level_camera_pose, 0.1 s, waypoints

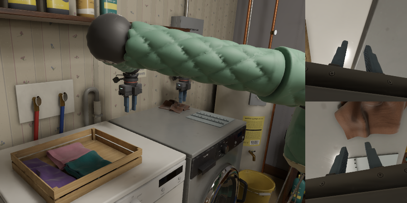R 206 364 1423, 0 100 0, 59 0 81, 38. L -95 321 1052, 0 100 -1, 65 0 76, 36. Base. Camera 449, 1 26 97, 100 -4 0
R551591606500600500559500581038 L476580513500600499565500576036 B500500500

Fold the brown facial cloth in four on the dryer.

R549597608500600500557500582038 L481580533501600501564499577036
